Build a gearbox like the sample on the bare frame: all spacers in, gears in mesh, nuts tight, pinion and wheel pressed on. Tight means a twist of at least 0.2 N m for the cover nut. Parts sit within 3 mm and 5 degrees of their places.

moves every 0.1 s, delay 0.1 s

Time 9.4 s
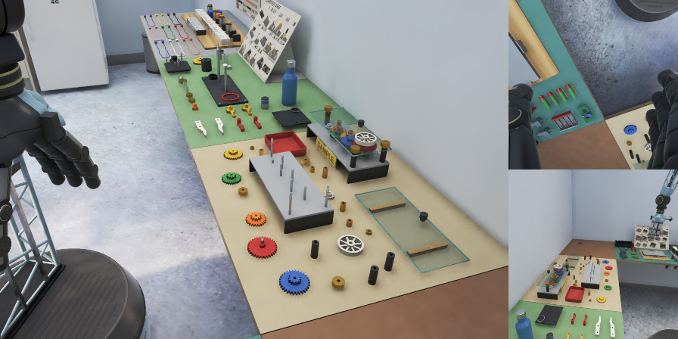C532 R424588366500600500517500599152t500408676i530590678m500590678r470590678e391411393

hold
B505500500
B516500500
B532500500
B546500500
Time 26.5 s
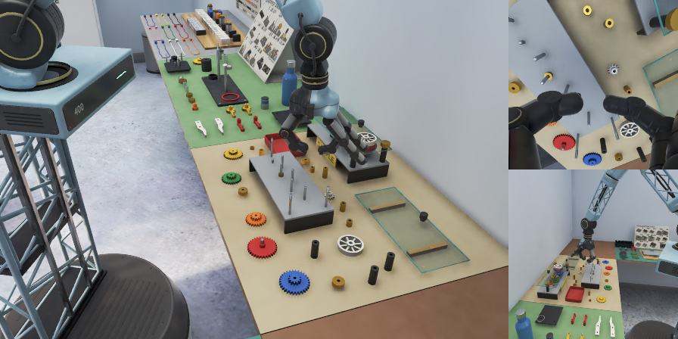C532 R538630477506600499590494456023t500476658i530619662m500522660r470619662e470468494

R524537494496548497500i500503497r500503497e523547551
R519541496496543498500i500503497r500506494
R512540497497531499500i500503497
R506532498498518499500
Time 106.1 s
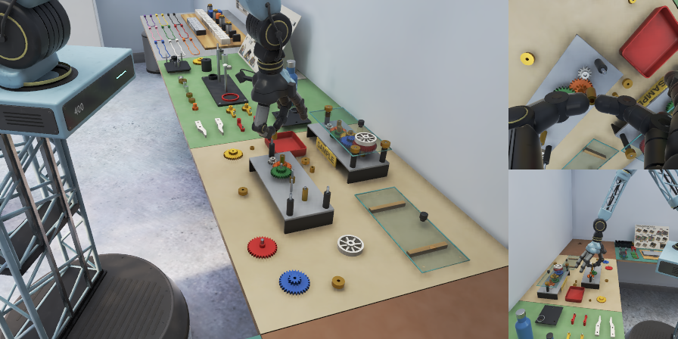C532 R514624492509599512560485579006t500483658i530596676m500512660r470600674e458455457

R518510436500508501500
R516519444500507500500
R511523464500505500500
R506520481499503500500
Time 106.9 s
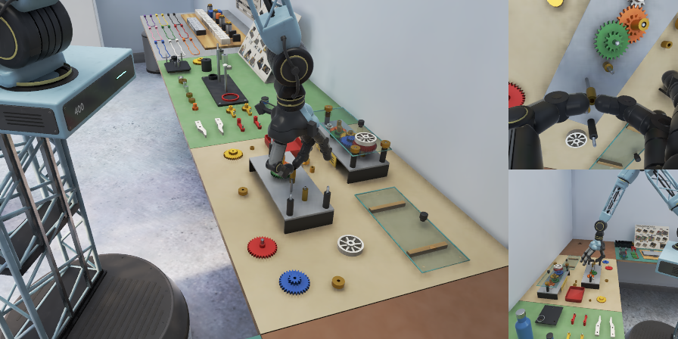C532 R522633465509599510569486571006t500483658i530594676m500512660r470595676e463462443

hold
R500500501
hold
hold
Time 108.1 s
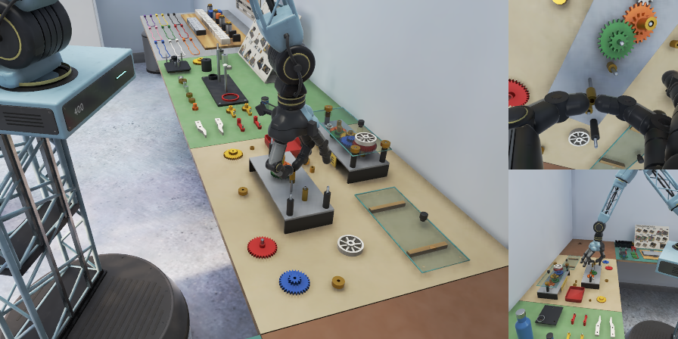C532 R521635465507600505570492571006t500483658i530594676m500512660r470595676e466463450

R500511501
R500513500
R500513500
R500513500
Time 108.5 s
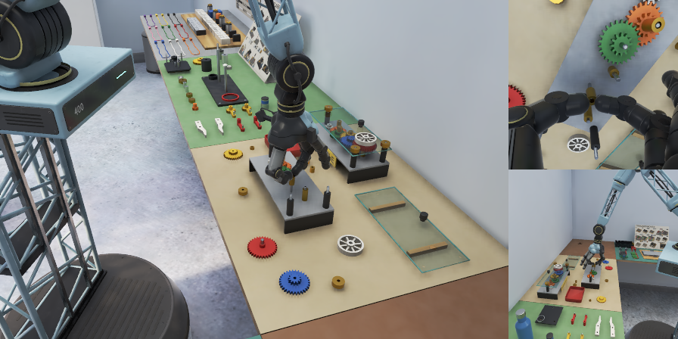C532 R522640465507600505570492571006t500483658i530594676m500512660r470595676e470466451

R500513500
R500510500
R500506500
hold
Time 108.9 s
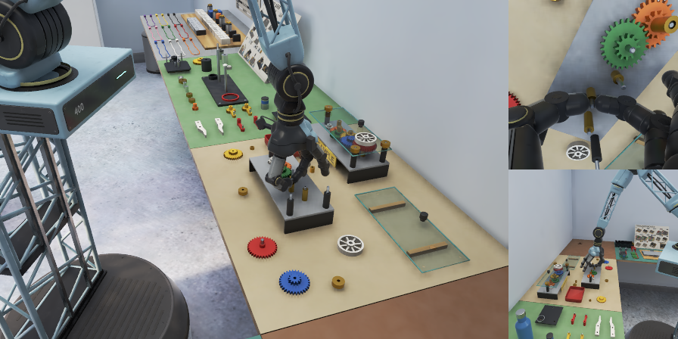C532 R522645465507600505570492571006t500483658i530594676m500512660r470595676e472469451

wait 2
R500499500t500503498m500496498
Rt500500499m500499500
Rt500499500m500501500
hold
Rt500498500m500502500
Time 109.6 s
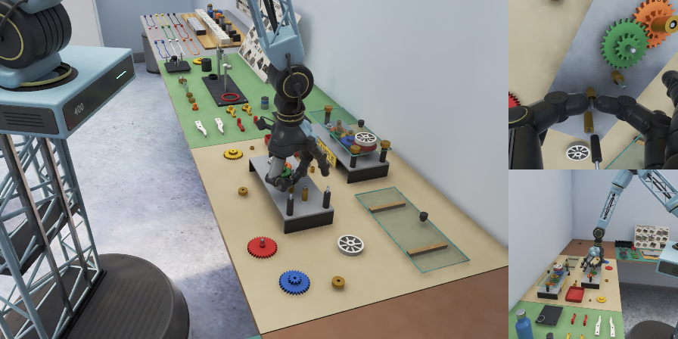C532 R522644465507600505570492571006t500483658i530594676m500512660r470595676e472469451

Rt500497500i500506498m500504500r500505497
Rt500494500i500515492m500507500r500517491
Ri500517491m500507500r500522487
Rt500497500i500516490
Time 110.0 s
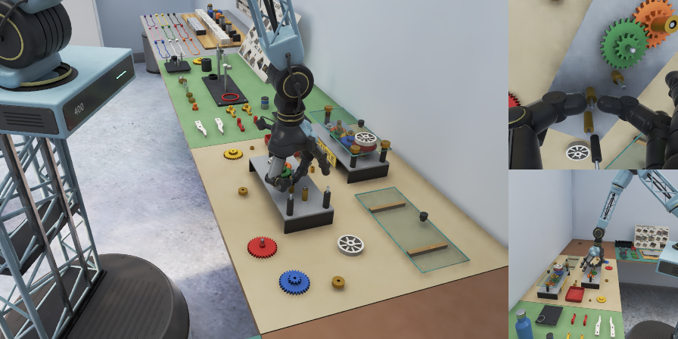C532 R522644465507600505570492571015t500479658i530604672m500517660r470607671e472469451

Ri500515489r500509493
Ri500512491r500507494
R499494503500503500500i500508493r500507494
R496485507500508500500
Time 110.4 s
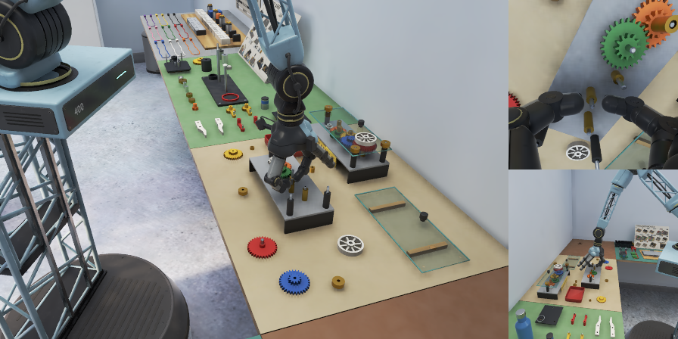C532 R522644465507600505570492571021t500477658i530622659m500521660r470620661e472469452

R491480514500517500500t500497500i500502498m500503499r500503497
R485483522500527501500t500494500m500506499
R482486529500533501500t500493500m500507500r500501499
R481489531500535501500r500504496
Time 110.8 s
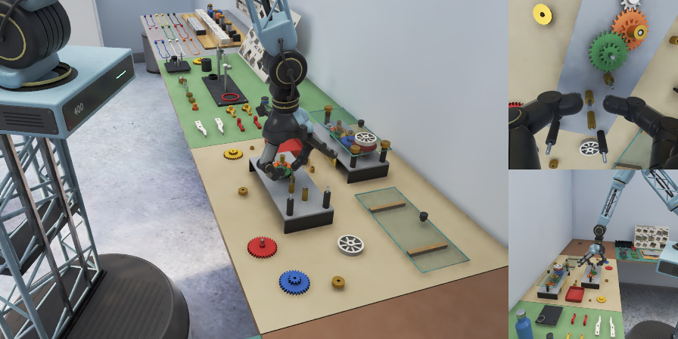C532 R517638472507600503587492548028t500473658i530625657m500524660r470622660e466461465

R481492530500535500500r500504496
R482495529500536500500
R482497530500536501500m500501500
R482497530500537501500r500504496
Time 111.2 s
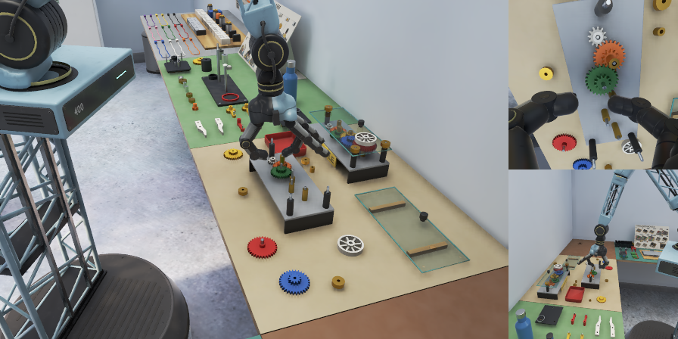C532 R510635484508600500600492499035t500470657i530625657m500528660r470622660e461458484

R482499529500537501500
R482500529500537501500
R481502529500538501500
R481502529500540500500
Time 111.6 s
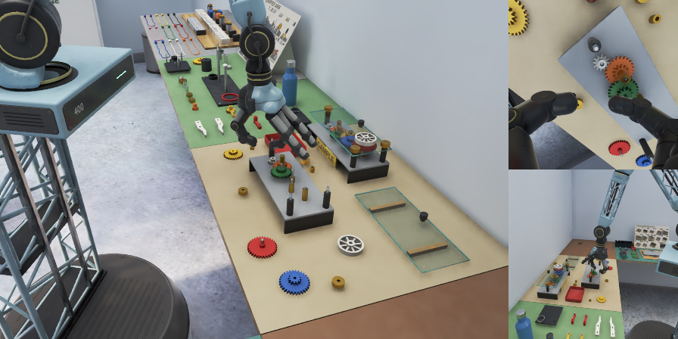C532 R502634496505600497586494449036t500469658i530625657m500528660r470622660e456457502

R481504531500542500500
R481505532500543500500
R480508533501545500500
R478511535501548500500
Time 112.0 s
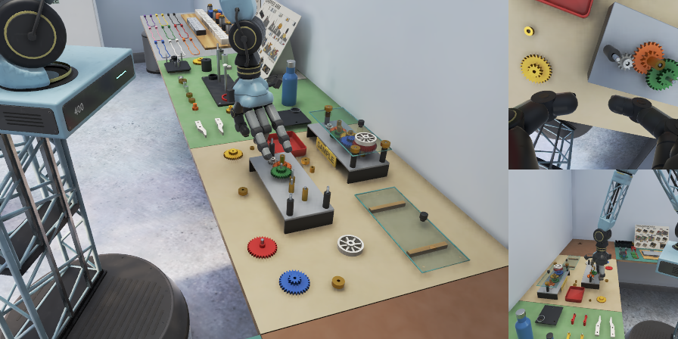C532 R494636508502600495541494409036t500469658i530625657m500528660r470622660e449460521

R477517536501551500500
R477524538500552500500
R480529533500545500500
R486529522500530500500
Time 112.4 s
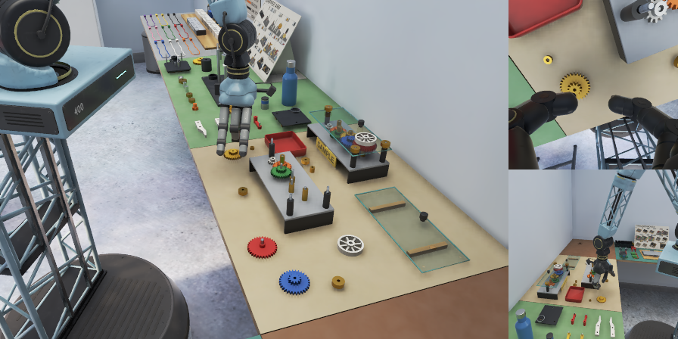C532 R485644523498600495470495405036t500469658i530625657m500528660r470622660e443469540

R493523509500516500500
R498512502501506500500
hold
hold
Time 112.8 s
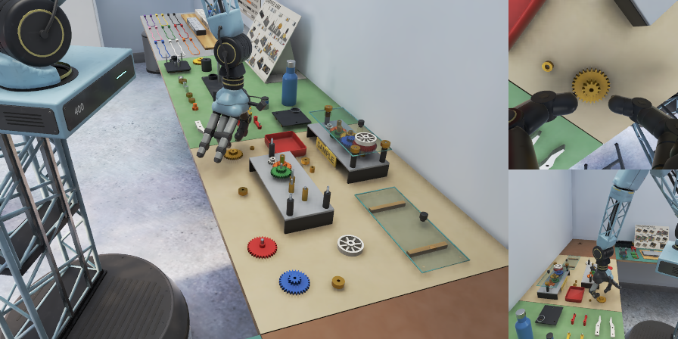C532 R482652527497600496450495413036t500469658i530625657m500528660r470622660e446474543

hold
R499508500
R498515500
R499518499
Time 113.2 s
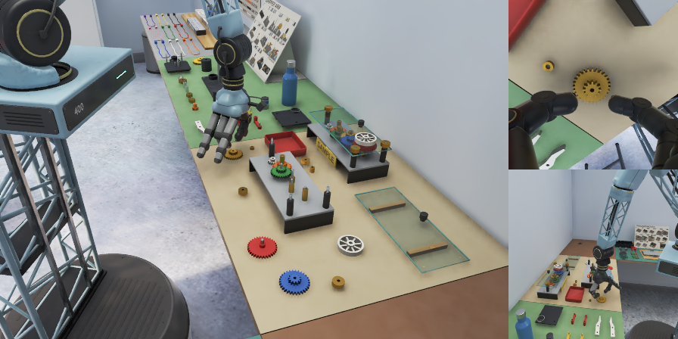C532 R482653527497600496451495413036t500469658i530625657m500528660r470622660e449476542

R500514500t500502500m500498500r500503497
R500510499t500505500m500495500
R500506500t500505500m500495500
R500503500m500495500
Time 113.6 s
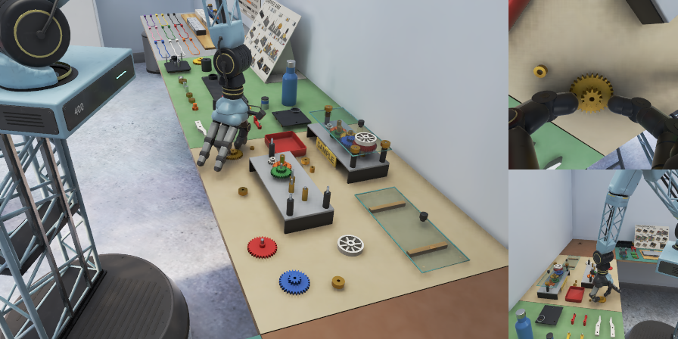C532 R482659527497600496451495413030t500472658i530625657m500526660r470621660e454479541

Rt500503500m500495500
Rm500495500
Rt500503500m500495500
Rt500499500m500498499
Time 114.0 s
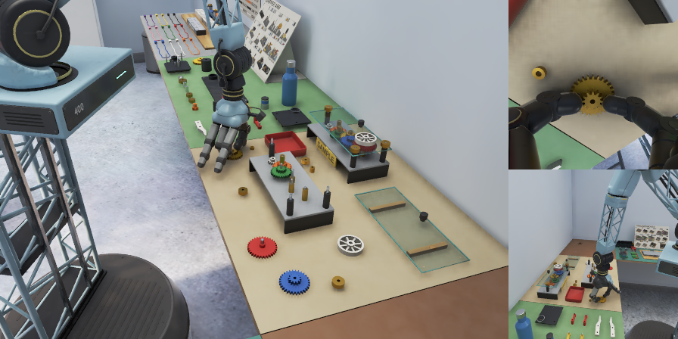C532 R482659527497600496451495413022t500475658i530625657m500520661r470621661e454479541

Rt500501498i500496503m500496497r500502498
Ri500494505r500499500
Rt500504498i500494505m500495498r500498501
Rt500503499i500495504r500499501
R500496500i500494504
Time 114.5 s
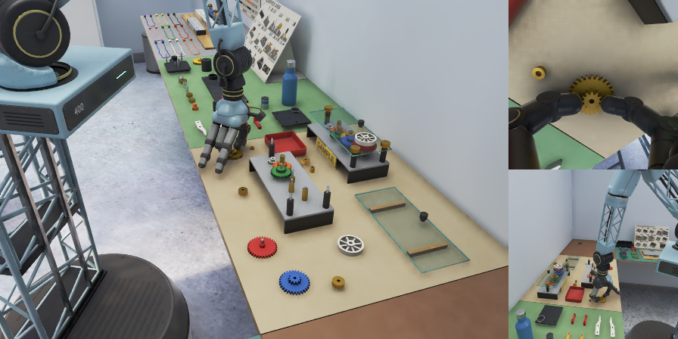C532 R482659527497600496451495413020t500475657i530618662m500519659r470614666e454479540

R500491499i500494504m500496499r500503498
R501482498t500503499i500495504m500496499r500501499
R504473495500501500500t500504499m500495498r500499501
R509465489500502500500t500505499i500495503m500494498r500498501
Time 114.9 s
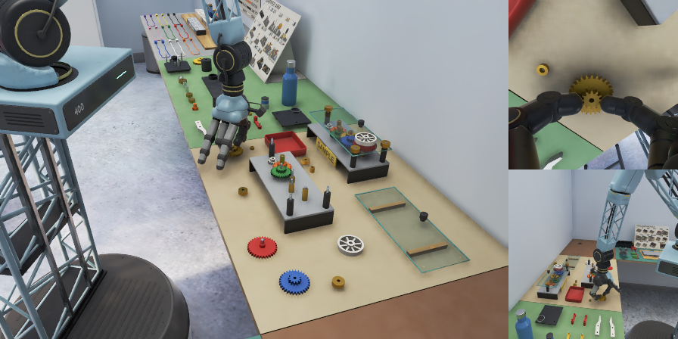C532 R482653526498600496451495413020t500475657i530612666m500519660r470616664e448474541

R514460481500503500500i500492505m500493497r500496503
R522459471500503500500t500506498i500492505m500491497r500495503e481479492
R530461461499504500500t500506497i500494504m500490496r500493505e491484487
R536467453499505500500t500507497i500493504r500493505e503489482
